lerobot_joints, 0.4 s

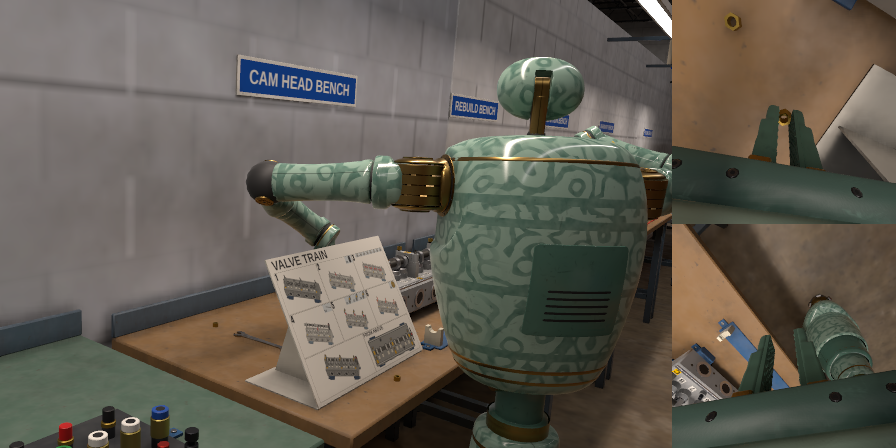R joints 101 66 -78 106 -132 133 56, 434 -355 318, 0 0 -100, -90 -43 0, 22. L joints 92 70 -118 110 -124 71 -8, 385 374 51, 1 0 -100, -55 -84 -1, 12. Torso joints 368. Base. Camera -1094 595 534, 97 -17 -16, -16 -99 6
{"right_j1.pos": 100.9, "right_j2.pos": 66.3, "right_j3.pos": -78.5, "right_j4.pos": 106.2, "right_j5.pos": -132.1, "right_j6.pos": 133.2, "right_j7.pos": 56.3, "right_grip.pos": 20, "left_j1.pos": 91.9, "left_j2.pos": 69.9, "left_j3.pos": -118.4, "left_j4.pos": 110.3, "left_j5.pos": -123.9, "left_j6.pos": 71.2, "left_j7.pos": -8.3, "left_grip.pos": 11, "t1.pos": 367.8, "forward.pos": 0.0, "left.pos": 0.0, "turn_left.pos": 0.0}

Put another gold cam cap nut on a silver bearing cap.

{"right_j1.pos": 100.6, "right_j2.pos": 66.3, "right_j3.pos": -78.5, "right_j4.pos": 106.2, "right_j5.pos": -132.1, "right_j6.pos": 132.9, "right_j7.pos": 56.5, "right_grip.pos": 20, "left_j1.pos": 99.1, "left_j2.pos": 71.3, "left_j3.pos": -111.7, "left_j4.pos": 117.6, "left_j5.pos": -123.4, "left_j6.pos": 86.6, "left_j7.pos": 21.4, "left_grip.pos": 0, "t1.pos": 368.8, "forward.pos": 0.0, "left.pos": 0.2, "turn_left.pos": 0.0}
